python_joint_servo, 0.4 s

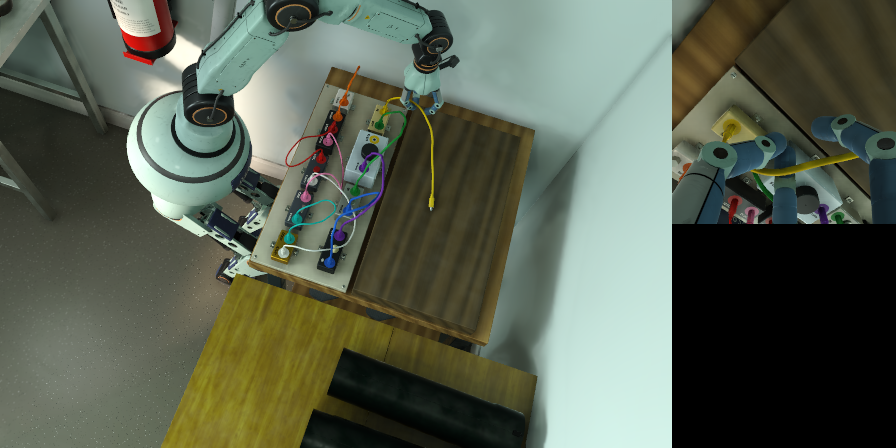R joints -27 15 95 -8 58 103, 438 208 934, 4 -1 -100, 29 -96 2, 16, tips 0 -7 146, 29 17 147, -6 4 145. Torso joints 156. Base. Camera 441 -784 2196, -7 43 -90, 95 31 8
arm.servo_j([-0.463, 0.256, 1.663, -0.134, 1.013, 1.801])
arm.gripper.move(0.016)
arm.move_thumb(0.000, -0.007, 0.146)
arm.move_index(0.029, 0.017, 0.147)
arm.move_middle(-0.006, 0.004, 0.145)
torso.move(0.156)
base.move(0.000, 0.000, 0.000)

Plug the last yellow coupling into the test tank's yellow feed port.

arm.servo_j([-0.377, 0.403, 1.369, -0.196, 1.155, 1.847])
arm.gripper.move(0.000)
arm.move_thumb(0.000, -0.004, 0.144)
arm.move_middle(-0.002, 0.002, 0.142)
